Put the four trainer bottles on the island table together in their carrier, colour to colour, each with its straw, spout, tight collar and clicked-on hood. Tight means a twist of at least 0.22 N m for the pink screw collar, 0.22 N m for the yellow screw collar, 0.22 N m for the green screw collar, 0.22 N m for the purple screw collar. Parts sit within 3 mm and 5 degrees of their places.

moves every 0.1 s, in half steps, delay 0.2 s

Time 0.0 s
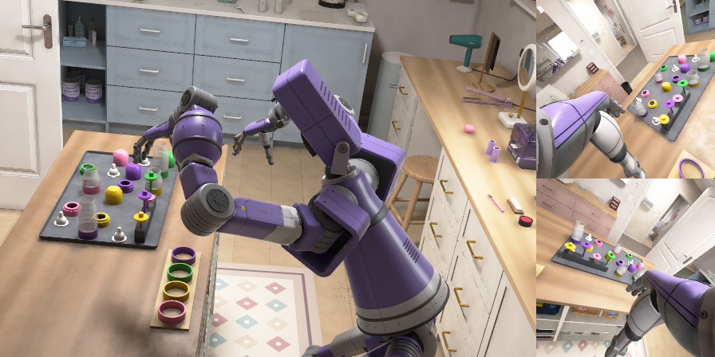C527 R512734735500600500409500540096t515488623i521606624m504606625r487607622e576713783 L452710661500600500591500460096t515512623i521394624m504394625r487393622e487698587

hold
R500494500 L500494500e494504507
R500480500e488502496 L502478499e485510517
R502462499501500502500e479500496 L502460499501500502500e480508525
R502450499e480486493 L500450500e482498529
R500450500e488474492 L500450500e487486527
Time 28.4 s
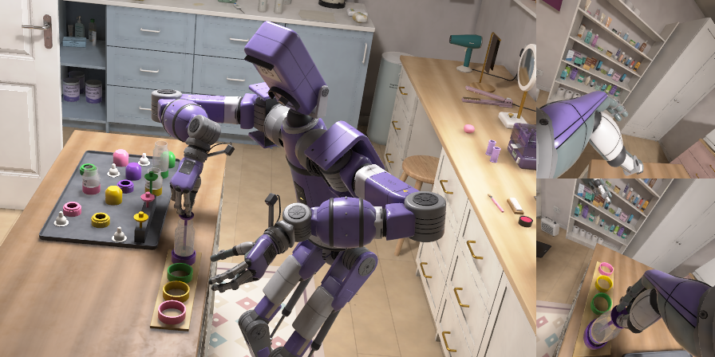C527 R469749668500600500460500408005t515534624i524553625m506555625r490543555e443711757 L495725570410542493492500600080t515501624i524406626m506406625r490460566e610698600

R499512498
hold
hold
R500498500t500510497i499496499m499494498
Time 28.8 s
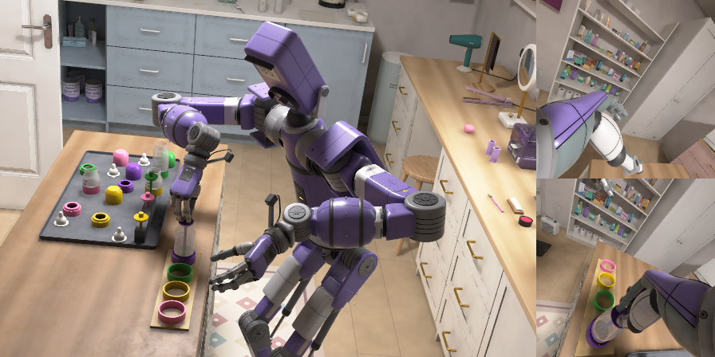C527 R469752668500600500460500408005t515534624i524552625m506555625r490543555e444712757 L495726570409542493492500600080t515501624i524406626m506406625r490460566e610698600

Rt500504499i499499499m500498499
R500498500t500499500i500501500m500501500
Rt500499500
Rt500498500i500502500m500502500
R500494500t500498500i500502500m500502500
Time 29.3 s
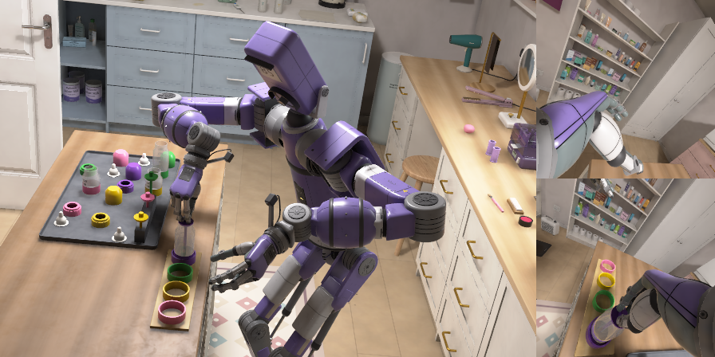C527 R470752668500600500460500408007t515533624i524554626m506557626r490543555e444712757 L495726570410542493492500600080t515501624i524406626m506406625r490460566e610698600

R499476503t500494500i501508500m500507500r500499502
R496454506t500490500i500514500m500512500r500499505
R483438522500504500500t500486500i500518500m500516500r500498508
R466436544500510500500t500487500i499516500m500514500r500498506
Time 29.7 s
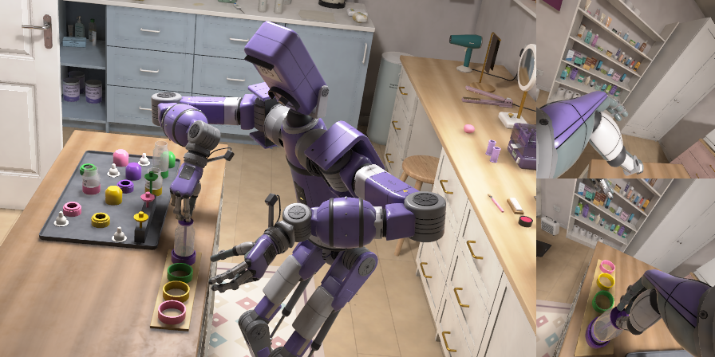C527 R469748668500600500460500408016t515529625i525559626m506561626r490542556e443709757 L495726570410542493492500600080t515501624i524406626m506406625r490460566e610698600

R453454565500520500500t500493500r500499505e512470575
R444474579500528500500t500498500r500500503e520478591
R441490583502528499500
R437498584502528499500
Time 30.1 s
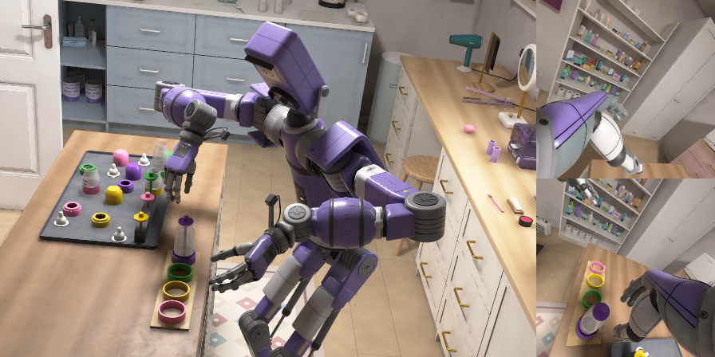C527 R461737679500600499451499413046t515516625i524577626m506577626r490540564e446703772 L495726570409542493492500600080t515501624i524406626m506406625r490460566e610698600

R438502586500526500500r500500501
R438502586500526500500
R440502585500526500500
R440504585502526499500
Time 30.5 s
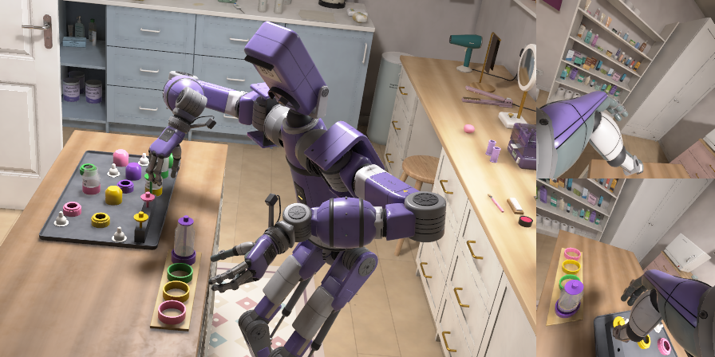C527 R446736700500600499432499427046t515517625i524577626m506577626r490541566e455704793 L495726570409542493492500600080t515501624i524406626m506406625r490460566e610698600

R440504590502528499500
R443504588500526500500
R449508590501526502500
R455510594501528502500
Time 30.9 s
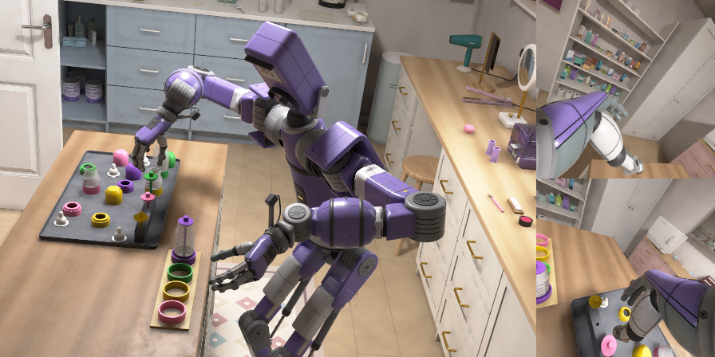C527 R435737717501600499420500440046t515517625i524577626m506577626r490541566e468704807 L495726570409542493492500600080t515501624i524406626m506406625r490460566e610698600

R460510597500528500500
R463512600500528500500
R470514599502528499500
R474516599502530499500e556500531
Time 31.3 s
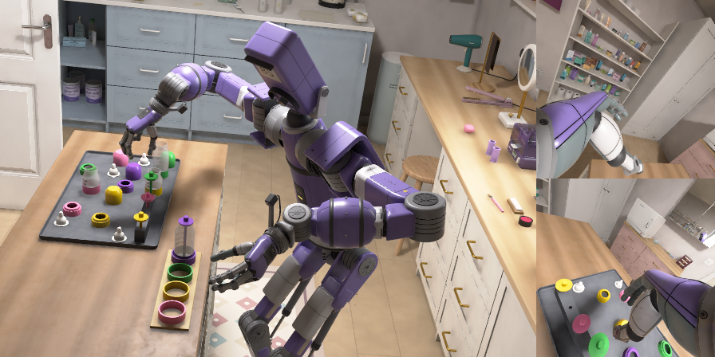C527 R426739738500600499409500458046t515517625i524577626m506577626r490541566e482702818 L495726570409542493492500600080t515501624i524406626m506406625r490460566e610698600

R480518599500530500500e559502528
R484518602501530502500
R490520606503532501500
R493520604500532500500
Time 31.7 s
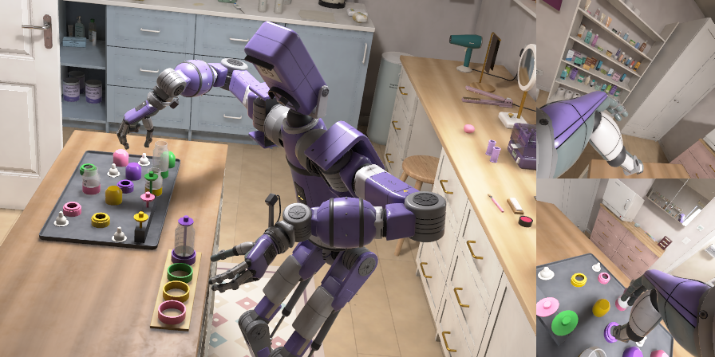C527 R421743760500600499402500479046t515517625i524577626m506577626r490541566e495701824 L495726570409542493492500600080t515501624i524406626m506406625r490460566e610698600

R495522604500530500500
R497524603500528500500e550498512
R499522602500528500500
R500524604502530499500
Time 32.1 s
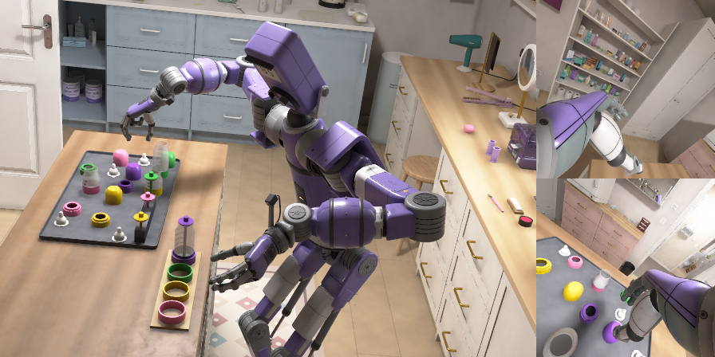C527 R419747783500600499400500502046t515517625i524577626m506577626r490541566e507699827 L495726570409542493492500600080t515501624i524406626m506406625r490460566e610698600

R499532602503532501500
R500542593501530502500e520502502
R500560574500522500500e512508502
R498572548500512500500e496508500
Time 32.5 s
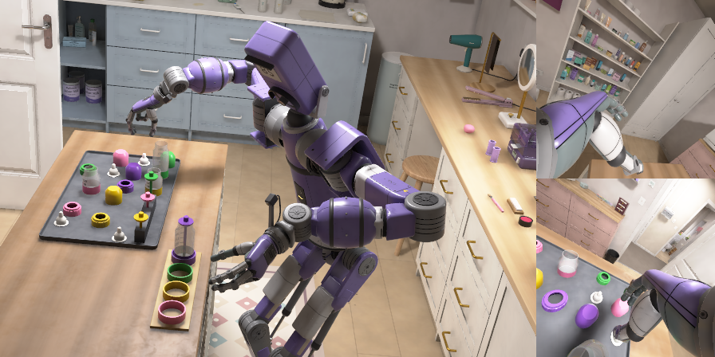C527 R419754805500600500403500524046t515517625i524577626m506577626r490541566e513699828 L495726570409542493492500600080t515501624i524406626m506406625r490460566e610698600

R500566526e491508499
R499548509
R500524500
hold
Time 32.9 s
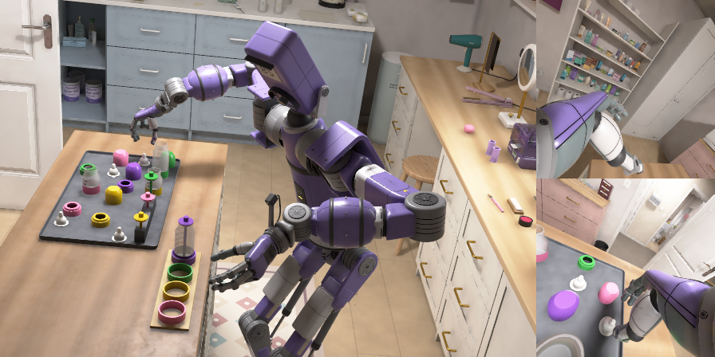C527 R419767814500600499405500532046t515517625i524577626m506577626r490541566e512700828 L495725570409542493492500600080t515501624i524406626m506406625r490460566e610697600

hold
R500500500
hold
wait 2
R501520502t500505500i500495500m500494500
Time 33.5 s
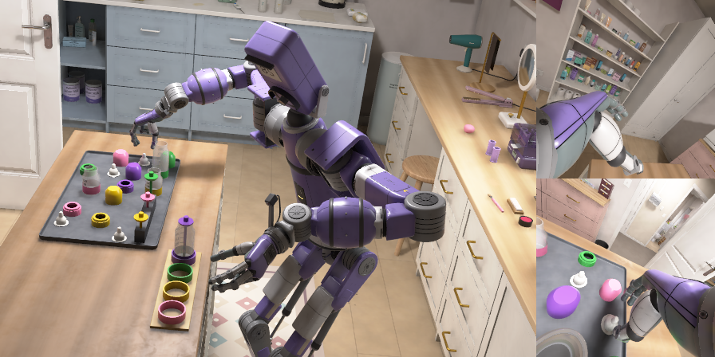C527 R419769814500600499405500532046t515517625i524577626m506577626r490541566e512700828 L495726570410542493492500600080t515501624i524406626m506406625r490460566e610698600

R501540502502500499500
R499552503t500505500i500494500m500494500
R498556501t500505500i500494500m500494500
R500548500t500504500i500494500m500494500
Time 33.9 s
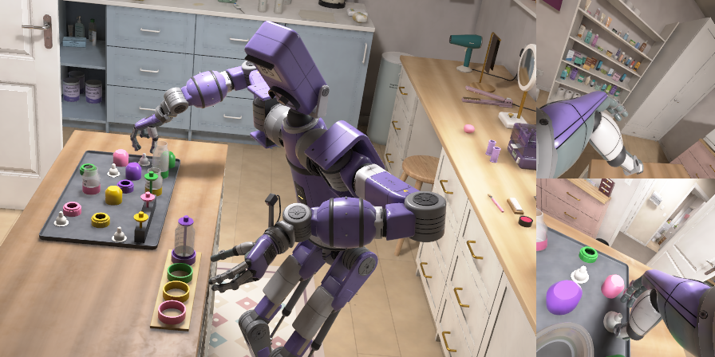C527 R419777815500600500405500532036t515521625i524572626m506572626r490541566e510701828 L495726570410542493492500600080t515501624i524406626m506406625r490460566e610698600

R502534499t500505500i500494500m500494500
R502518499t500505500i500494500m500494500
Rt500505500i500494500m500494500e500508500
R500500500t500501499i500499499m500498499
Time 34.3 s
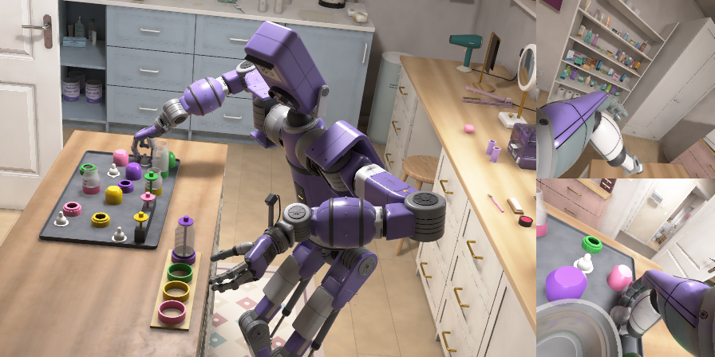C527 R419784814500600500405500532025t515525625i524565626m506565626r490541566e507702827 L495726570410542493492500600080t515501624i524406626m506406625r490460566e610698600

Rt500507498i499498499m500497498r500500499
Rt501512497i499496498m500495497r500500497
Rt501515496i499494498m500494497
Rr500500497
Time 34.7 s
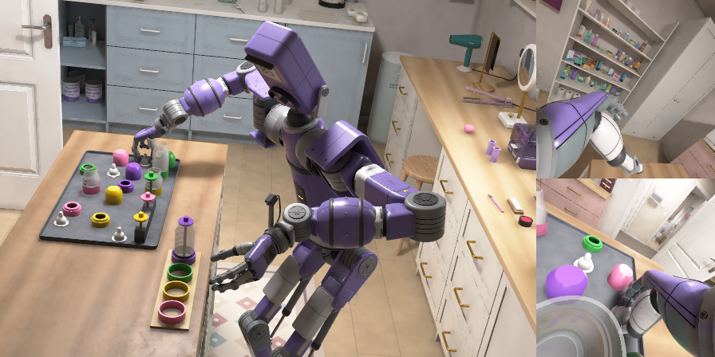C527 R419784814500600500405500532023t515526624i524564625m506564625r490541565e507703827 L495726570410542493492500600080t515501624i524406626m506406625r490460566e610698600

Rr500500497
R500496500t501513497m499493498
R500476500i498493499r500500497
R500450500
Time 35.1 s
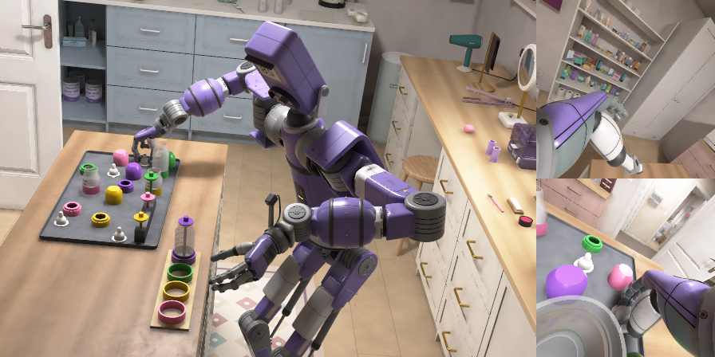C527 R419784814500600500405500532022t515527624i524564625m506564625r490541561e507703827 L495726570410542493492500600080t515501624i524406626m506406625r490460566e610698600

R500424494r500501497
R499408483e520488502
R501410461500494500500e513494501
R502420441500488500500r500501498e504496500
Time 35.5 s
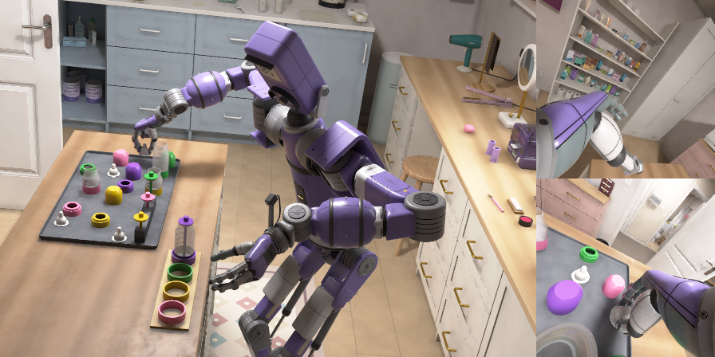C527 R419769813500600500405500532022t515527624i523564626m506564625r490541558e511700828 L495726570409542493492500600080t515501624i524406626m506406625r490460566e610698600

R501434424500478500500
R500446411499468498500
R500456400499466498500
R500464396500468500500
